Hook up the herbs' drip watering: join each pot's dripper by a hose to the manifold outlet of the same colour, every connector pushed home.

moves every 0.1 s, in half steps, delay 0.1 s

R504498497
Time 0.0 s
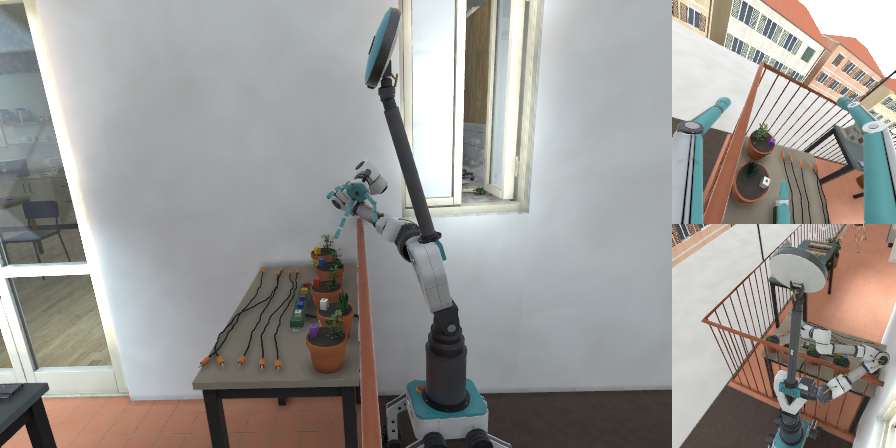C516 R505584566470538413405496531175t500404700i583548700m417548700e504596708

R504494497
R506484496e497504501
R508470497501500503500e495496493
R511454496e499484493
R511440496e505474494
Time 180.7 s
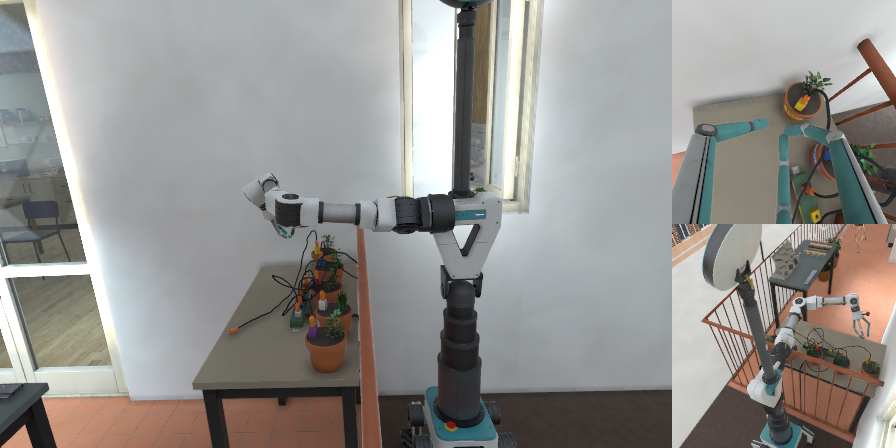C516 R437629678532583545572509432018t500467699i506503699m494503700e461573566

R437458398472490544500
R441464389470490543500
R445472381471488541500
R448478374469488540500
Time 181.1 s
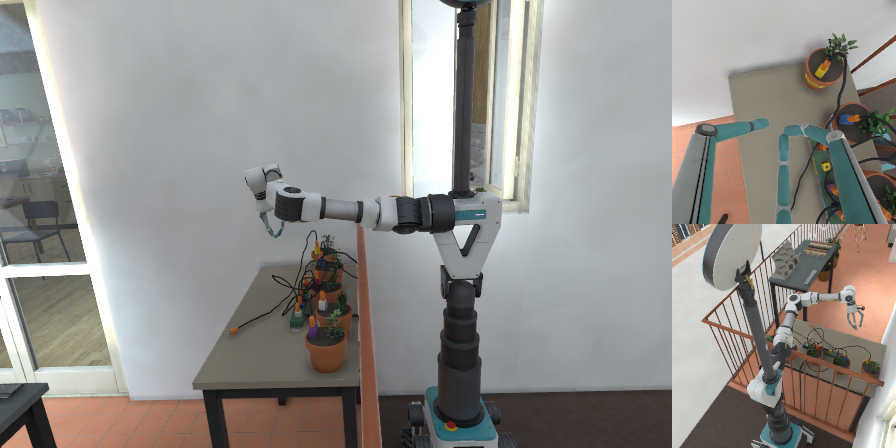C516 R425624660509594532573515434018t500467699i506503699m494503700e463565556

R453486370470486539500
R456492367470486534500
R460502364469486532500
R462508365471486528500
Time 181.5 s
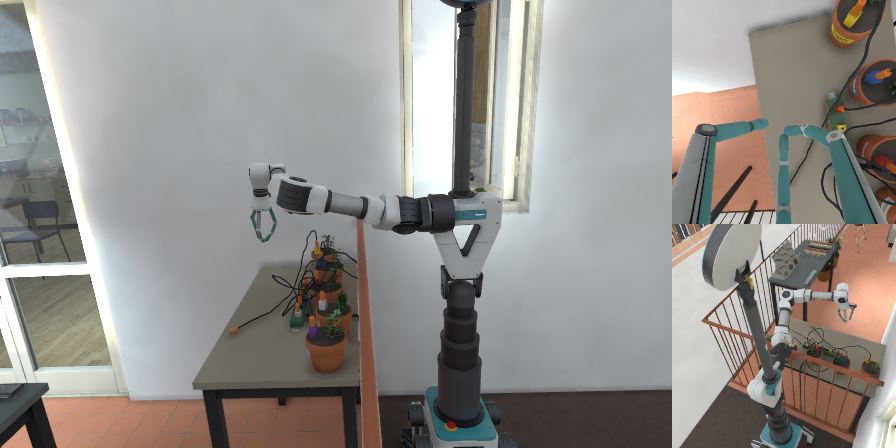C516 R415623638488598516575520436018t500467699i506503699m494503700e469556545

R466518365470486525500
R468524366471486523500
R470532365470486521500e528470465
R471540368470486516500e523478471
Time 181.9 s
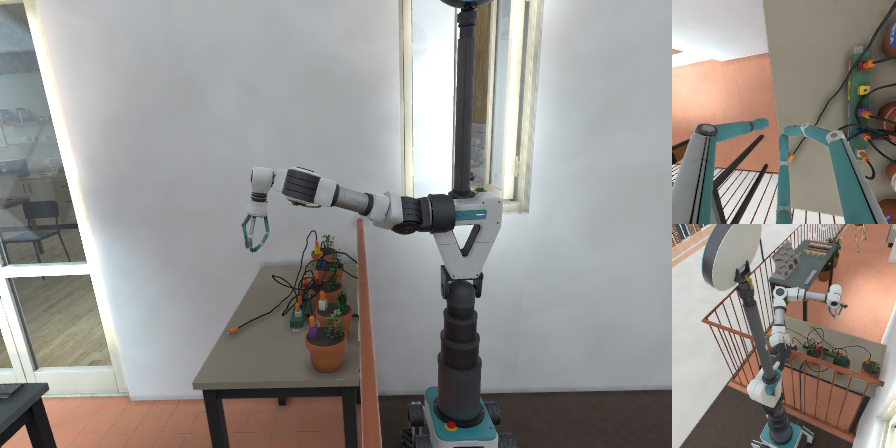C516 R409626615474597499577520439018t500467699i506503699m494503700e476548537

R474550371469488514500
R477560375470488512500
R480570378469490509500
R483580385470490507500
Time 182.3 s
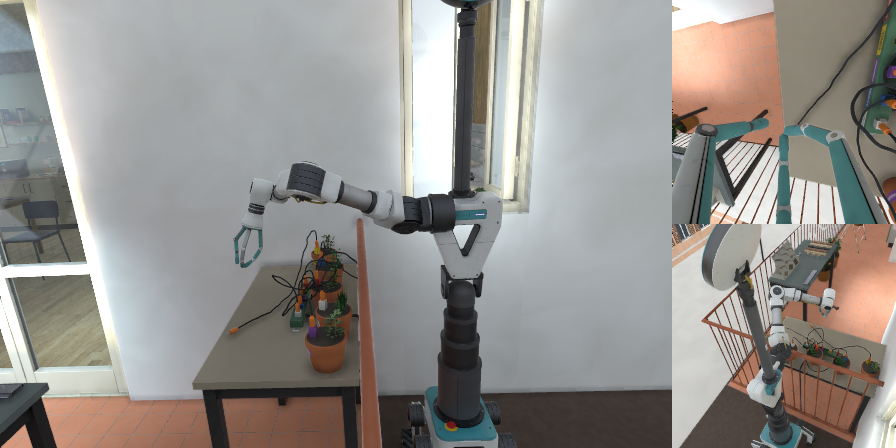C516 R404636593469593481580515442018t500467699i506503699m494503700e479545533

R485592395469490505500
R487604404470492503500
R488616420471494499500
R491624433475496497500
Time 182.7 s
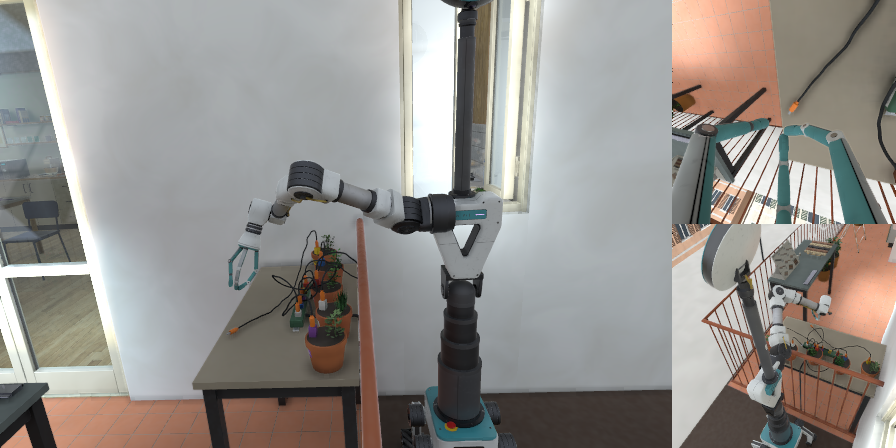C516 R401651576469588465582507444018t500467699i506503699m494503700e477546536

R492622449479498492500
R495614464486498488500
R497588479490500488500
R500562487496500489500
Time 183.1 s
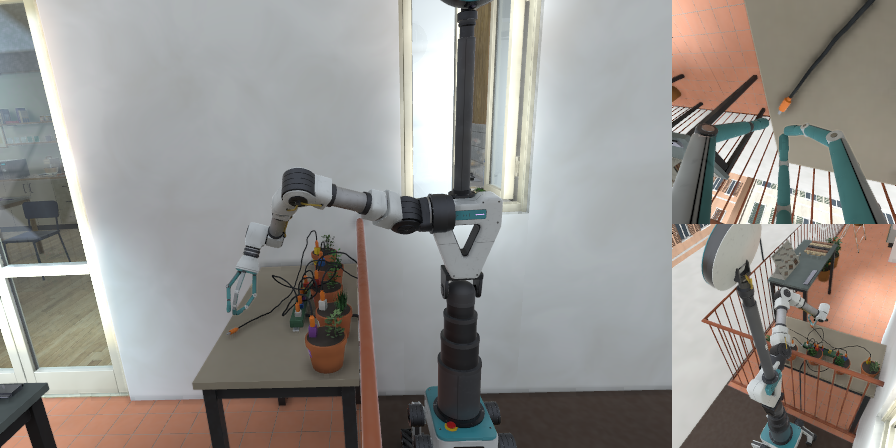C516 R400670568474586456583497444018t500467699i506503699m494503700e470553544

R501534494
hold
hold
hold
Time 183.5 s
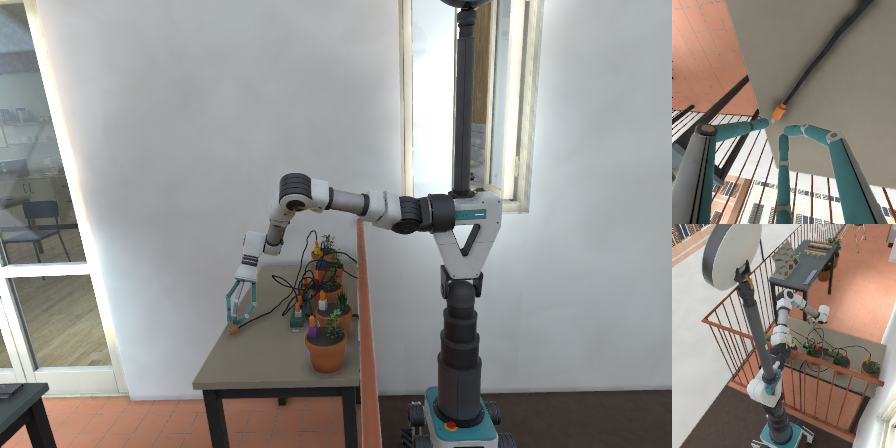C516 R400675567476587456583494444018t500467699i506503699m494503700e469555545

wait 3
R503498504
hold
hold
R498514504498504499500
R496530505498508499500
R496544505498510499500
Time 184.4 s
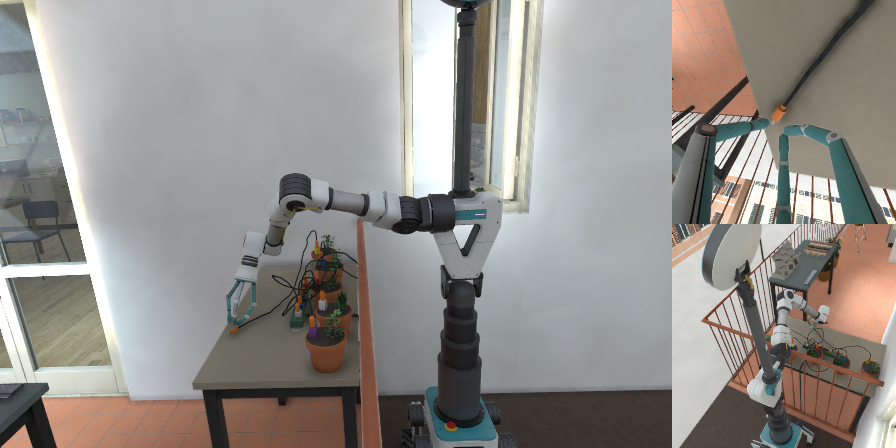C516 R400677568476586456582494443018t500467699i506503699m494503700e468557546

R497546505
R499538502
R501526503
R502514501
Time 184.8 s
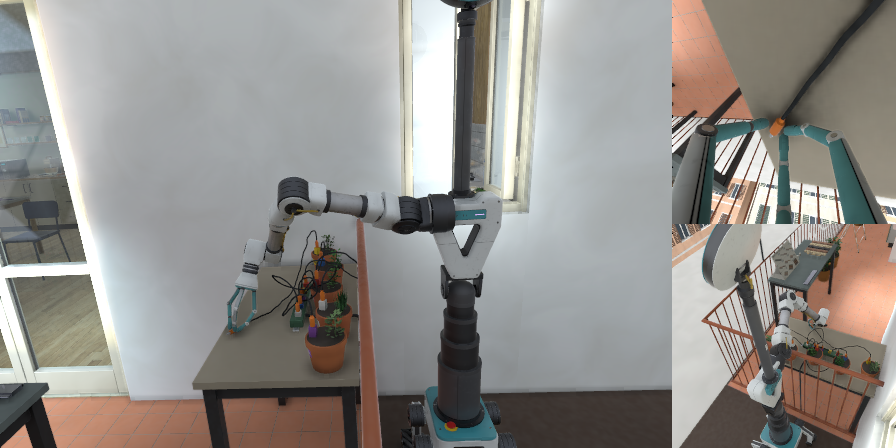C516 R399684568475586456580493441018t500467699i506503699m494503700e467560549

hold
Rt500499501
hold
Rt500498502
Rt500497501
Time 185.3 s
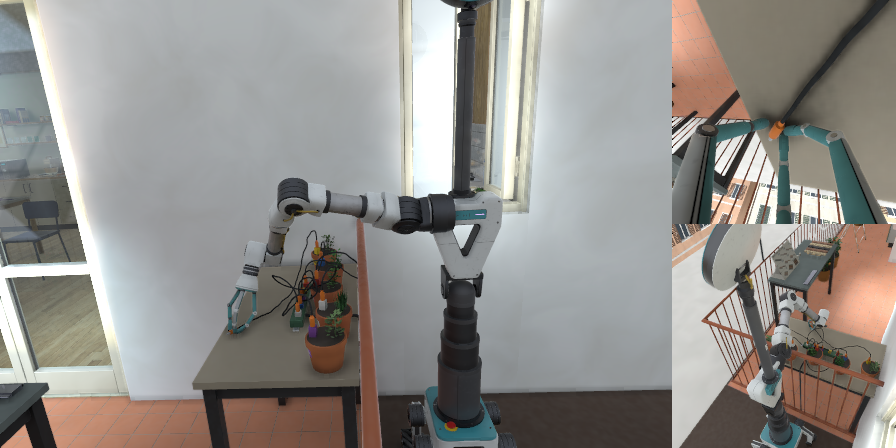C516 R399684568474586457580494440018t500467700i506503699m494503700e466560549

R502502501t500503500i498499500m503499500
R500502500t500507499i496498500m504498500
R499500497
R500500496t500506500
Rt500505500
